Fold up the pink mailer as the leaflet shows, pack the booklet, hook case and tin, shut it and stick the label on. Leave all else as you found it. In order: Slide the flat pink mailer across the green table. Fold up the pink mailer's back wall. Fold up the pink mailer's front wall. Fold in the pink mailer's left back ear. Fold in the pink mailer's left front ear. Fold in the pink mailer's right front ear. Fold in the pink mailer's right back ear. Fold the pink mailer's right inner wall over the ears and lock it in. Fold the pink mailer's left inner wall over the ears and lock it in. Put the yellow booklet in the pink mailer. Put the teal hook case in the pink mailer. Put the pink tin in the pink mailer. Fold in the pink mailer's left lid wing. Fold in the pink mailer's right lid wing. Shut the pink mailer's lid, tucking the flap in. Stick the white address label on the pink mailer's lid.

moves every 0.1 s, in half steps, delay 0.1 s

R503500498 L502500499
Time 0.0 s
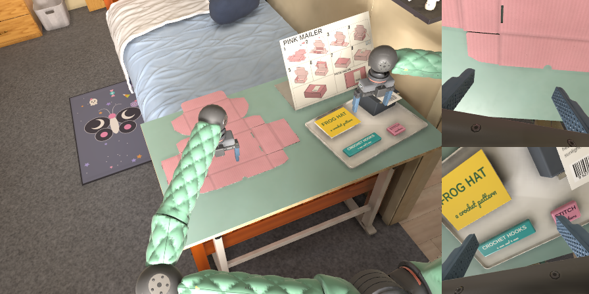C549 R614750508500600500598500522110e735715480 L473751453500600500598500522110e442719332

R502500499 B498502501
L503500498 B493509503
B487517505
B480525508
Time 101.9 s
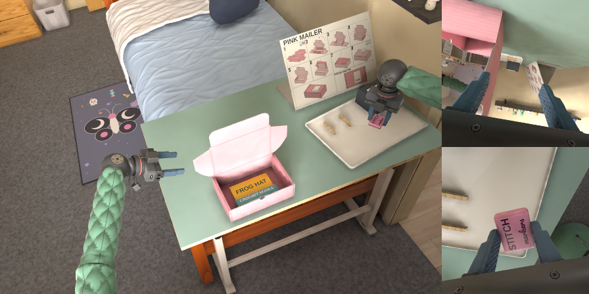C549 R613750488500600500583500445044e708708403 L439744450583543535461500592070e410716304

R389500438500452500500e437510531
R388500439498452501500e429514532
R386500437498450501500e425514532
R386502437500450500500
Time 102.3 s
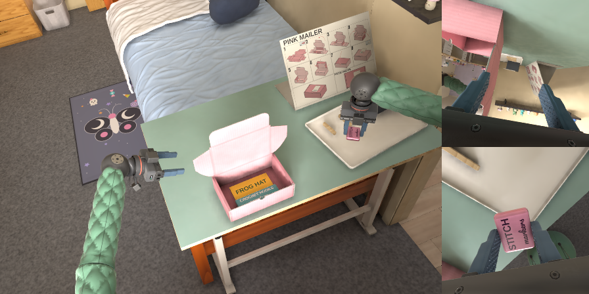C549 R589750475500600500598500479044e696710409 L439744450583543535461500592070e410715304

R386500437500450500500
R390500439500452500500
R385502443500460500500e407508527
R383504447500470500500e399510526
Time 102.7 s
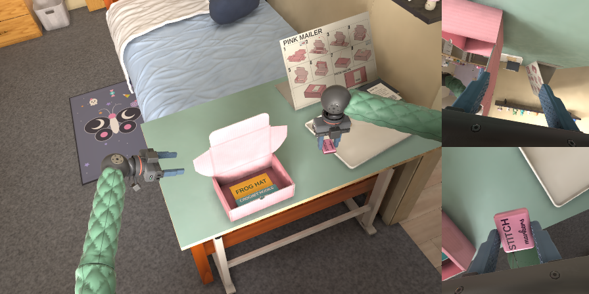C549 R564750462500600500599500516044e681713415 L439744450583543535461500592070e410716304

R383506454498480501500e392510523
R381510458499486503500
R382506462501490502500
R381510461501492502500
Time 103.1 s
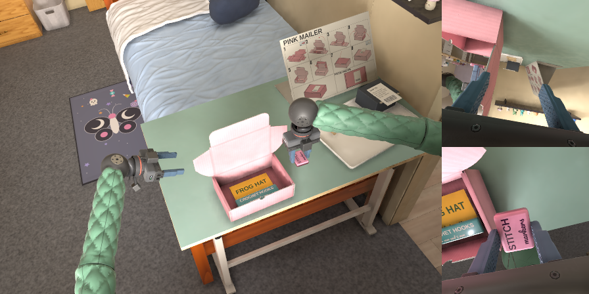C549 R538751452500600500595500533044e660714419 L439744450583543535461500592070e410716304

R381522468500492500500e380508505
R390538478500492500500
R416558497
R447572515
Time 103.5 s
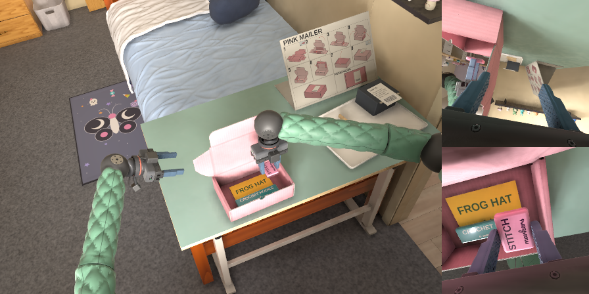C549 R513756445501600499592499539044e636717420 L439744450583543535461500592070e410716304

R475572517
R490564510
R498554504
R503548501501500502510e490516492
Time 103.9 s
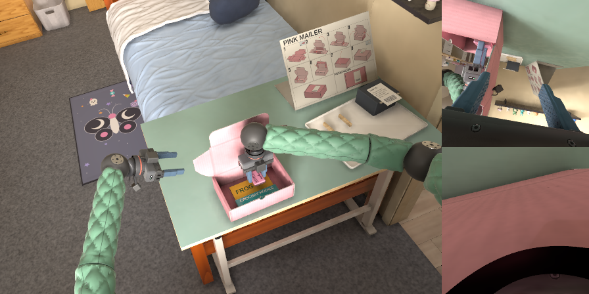C549 R504771448500600499592500539044e627723418 L439744450583543535461500592070e410716304

R504530499501500502509
hold
hold
hold
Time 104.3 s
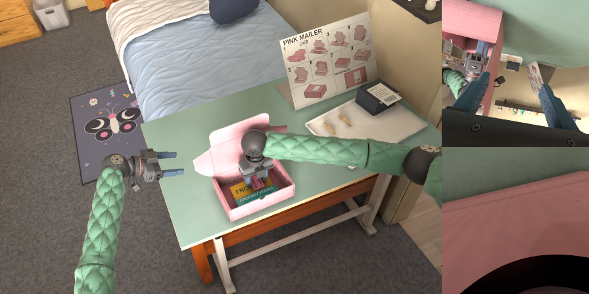C549 R504777448500600500592500539053e627725417 L439744450583543535461500592070e410715304

hold
hold
hold
R507500500
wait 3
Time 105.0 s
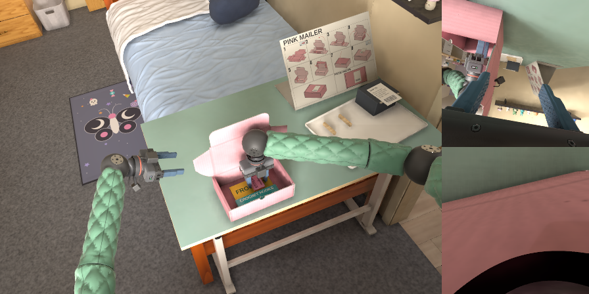C549 R505777448500600500592500539053e628725417 L439744450583543535461500592070e410715304

R502472499
R504442499500500500507 L503498501
R510416500500502500500
R520414501496508501500 L506496501
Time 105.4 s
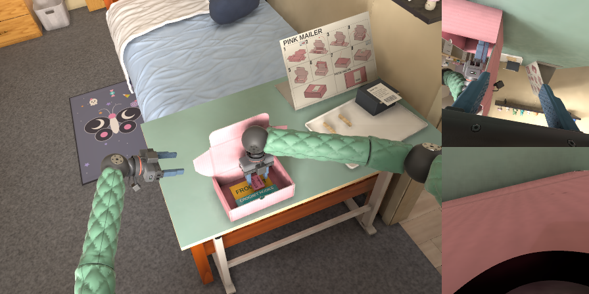C549 R505771448500600500592500539053e628722418 L439744450583543535461500592070e410715304

R528422505487522506500e514476510
R536436507480538509500 L504498502
R545446508475546510500 L504498502
R546452507474546511500 L504496502
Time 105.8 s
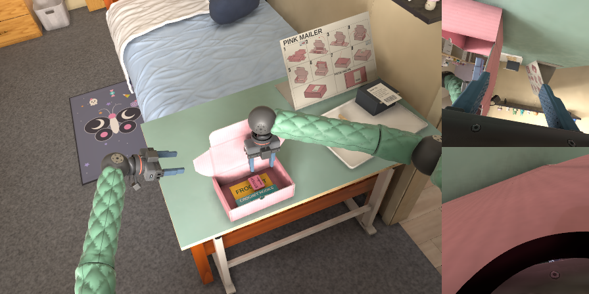C549 R509756449497600494596505528060e634718420 L439743450583543535461500592070e410715305

R548452510475546510500
R550450509475546510500 L503496501
R550448509474544511500
R549450508474544511500 L504498502
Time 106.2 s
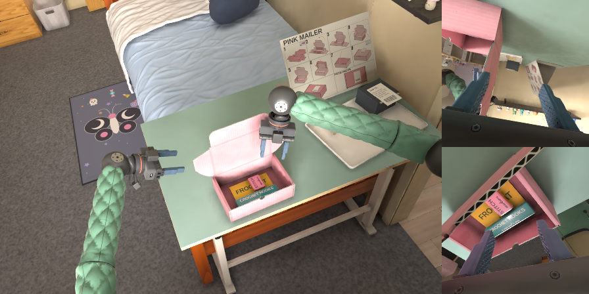C549 R520743452483596478598515487060e644721419 L440743451583543535461500592070e410715305

R547452509475544510500e544508494 L504498502
R548452513475546510500e546506493
R541454518475546510500e538508491 L503496501
R530454526474546511500e524508493 L503496501
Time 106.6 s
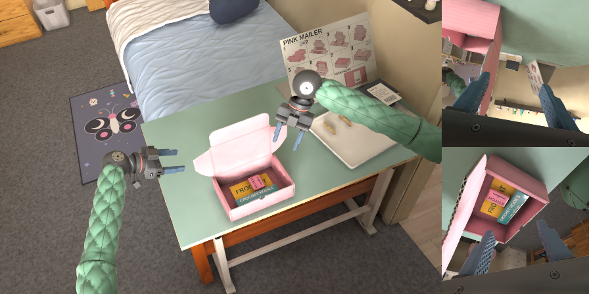C549 R530732454466589469586516452060e656723417 L440742452583543535461500592070e411715306

R516456537475544510500e511502498
R506458547475544510500 L503498501
R494458555476546511500
R489464558478542510500 L503498501
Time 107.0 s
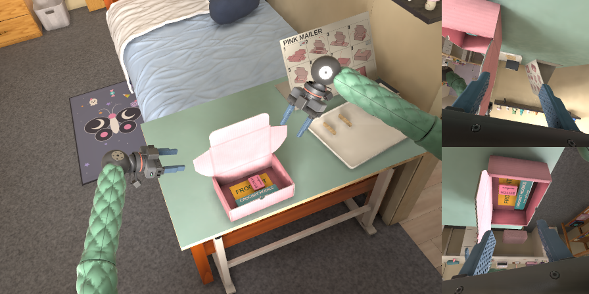C549 R534722462449579467564509423060e661724416 L440742452583543535461500592070e411715306

R488470550481536508500
R492478535487526506500 L503498501502502499500
R498488518493514505500
L503498498500500500500
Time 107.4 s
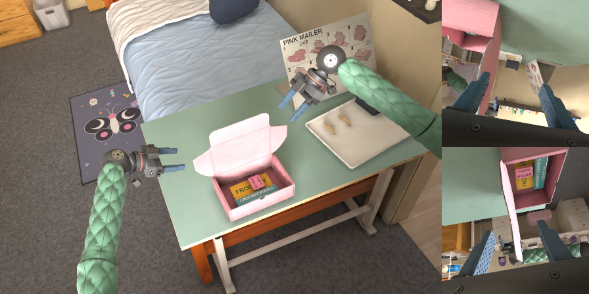C549 R531716473436571472541501409060e659724416 L440742453584542535461500592070e411715307

R502500499
hold
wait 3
R501500497
L503500498
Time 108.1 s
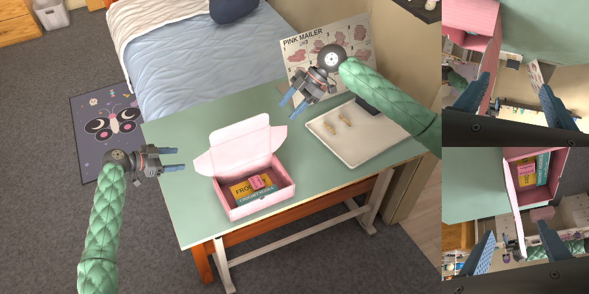C549 R531715474435571472539500408060e659724416 L440741453584542535461500592070e411715307

hold
hold
hold
R484520491 L508502502
R464540483500502500500 L515504504
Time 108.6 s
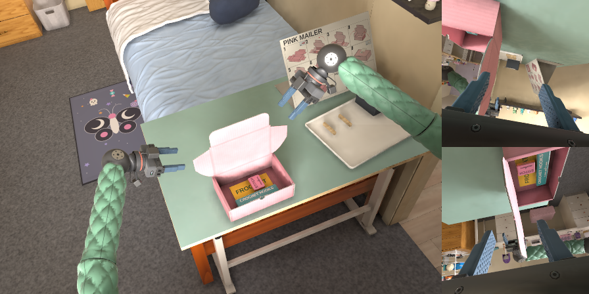C549 R531715474435571472539500408060e659724416 L440741453584542535461500592070e411715307

R455550480 L522506507
R455550480 L525504507
R456548479 L528504505
R456550479 L529504504
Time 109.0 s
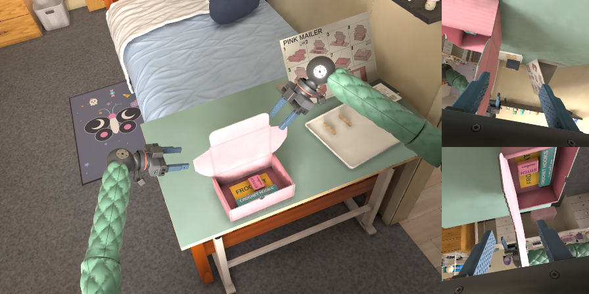C549 R521725470435571473538500408060e654729415 L444743454584542535461500592070e412716308

R460546481 L527504503
R467538484500500500460 L521504502e511498519
R480522489500500500460 L518504502
R497508495500500500460 L516502499
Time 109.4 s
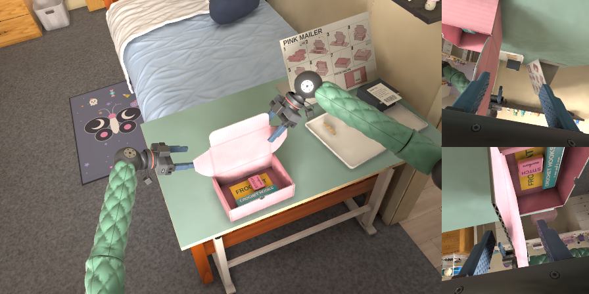C549 R512734467435571473539500408060e648733413 L449744455584542535461500592070e413716309

R504502499500500500460 L517502486
R504500499501500502466 L515500473
L517500461
R503500498500500500500 L524500457
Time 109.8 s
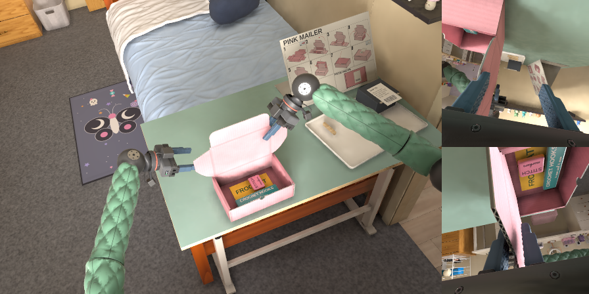C549 R512735466435571473539500408007e648734413 L452744453583542535461500592070e412717306

R502500499 L530500460
L541500464
L551500475
L557500485e503502508
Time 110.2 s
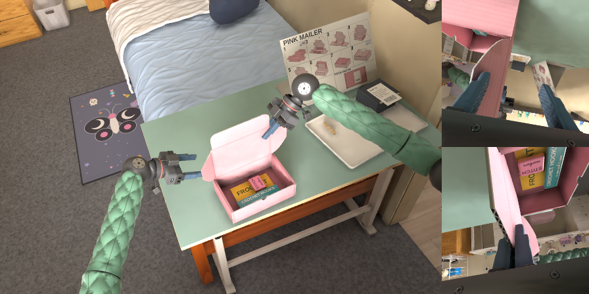C549 R512735466435571471541499409003e647734413 L458744445583542536461500592070e408718299

L558500499
L556500510500502500484
L556500517
L552500523500500500463
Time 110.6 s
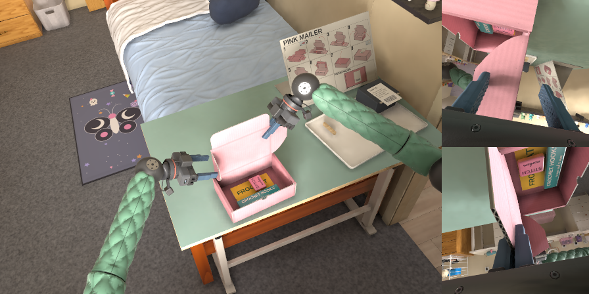C549 R512735466435571472540499408002e647734413 L469744445584542535461500592069e409719299

L541502525
L533502523501500502467
L520500518501508502500
R499500498500502500540 L510500510500514500500
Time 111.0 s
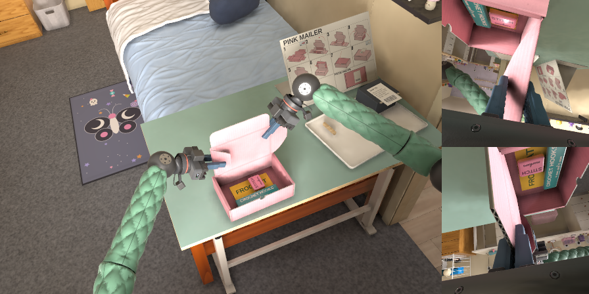C549 R512735466435571472539500408002e648734413 L477744450584542535462500592012e412720305

R498500497501502502540 L507500507
R498500497501500502540 L508500502500504500500
R502500499500500500526
hold
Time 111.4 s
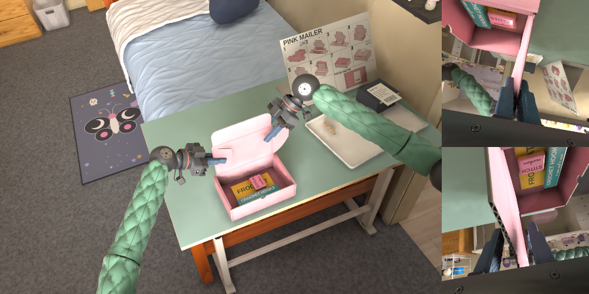C549 R511735466435571473539500408043e648734413 L478744452586543529468500595007e414720309

hold
R506498498
R521482505
R536464514e512476511
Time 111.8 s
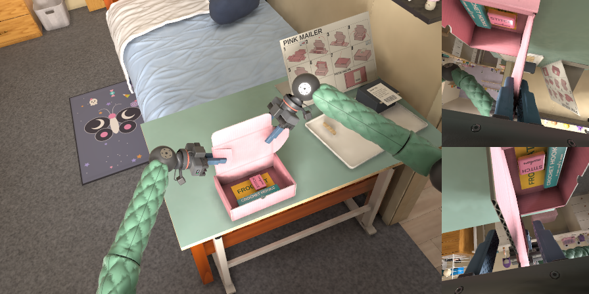C549 R512735466435571473539500408050e648734413 L478744452586543529468500595007e414720309

R552444520
R563440525501500502520
R573458532497500507500
R578486539494500512500
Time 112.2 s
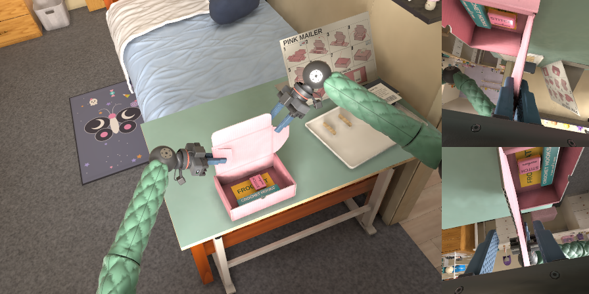C549 R522725471434571473538500408051e654729415 L478744452586543529468500595007e414720309

R578518543492500517500
R572540548491500523500
R538558552490498524500
R499566554489500527500
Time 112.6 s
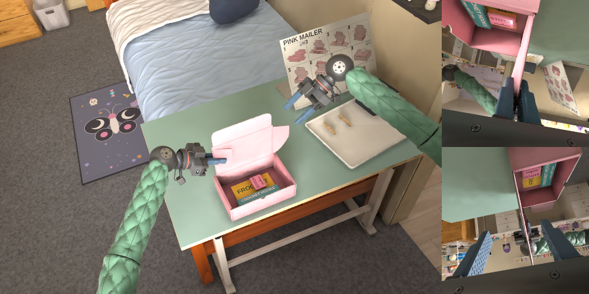C549 R538727480426560469538500408070e663733411 L478744452586543529468500595007e414720309

R465570544490500524500 L499500498
R447564525492500520500
R439542496496500512500
R442524472e459510497
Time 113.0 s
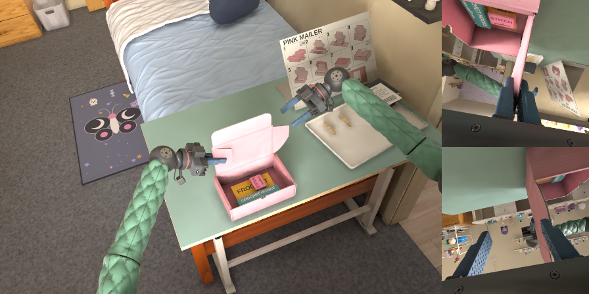C549 R533741490418544465539500408070e652741409 L478744452586543529468500595007e414720310

R470508463
R502502464
R517502461
R518500456
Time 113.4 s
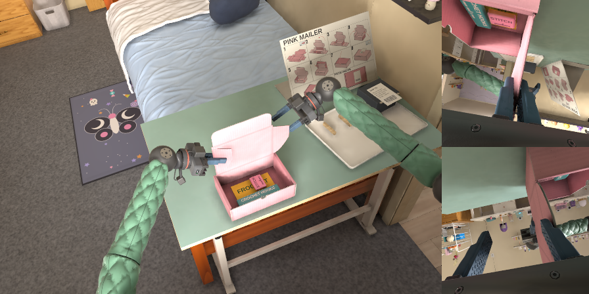C549 R526744484417543465539500408070e652744407 L478744452586543529468500595007e414720310

R509502450
R498500448498500501500
R483500446
R470500450
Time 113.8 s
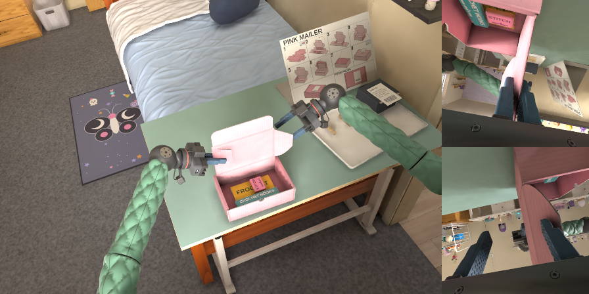C549 R528744474416542465538500408069e658749403 L478744451586543527470500595007e415720310

R460500460
R454502468500498500485
R451500475
R452500480500500500470
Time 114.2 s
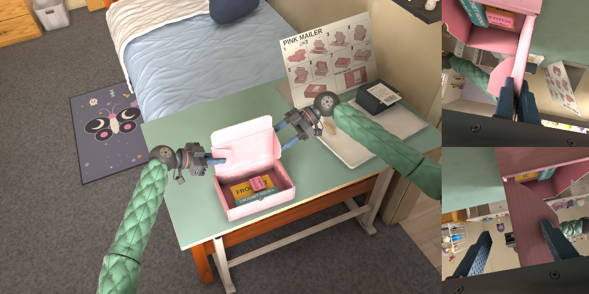C549 R520744466417542465539500408061e656752401 L478744452586543529468500595007e415720310

R456500489
R463500496501500502467
R474500501501494502500
R488500504500488500500
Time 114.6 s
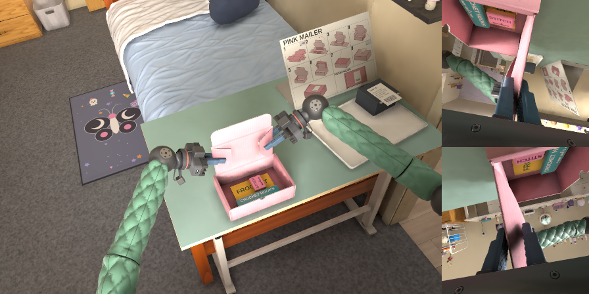C549 R510744463417542464539500408011e649752402 L478744452586543529468500595007e414720310

R494500502500490500500
hold
hold
hold
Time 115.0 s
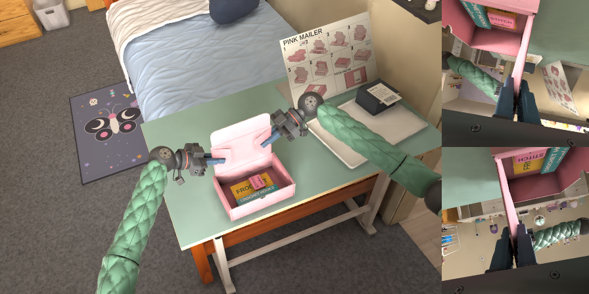C549 R509744465419542460544500410008e645750404 L477744452585543530467500594007e414720309

L508500494500494500528
L505500487500488500540
L491500477500490500540
L475500471500496500540e487496477
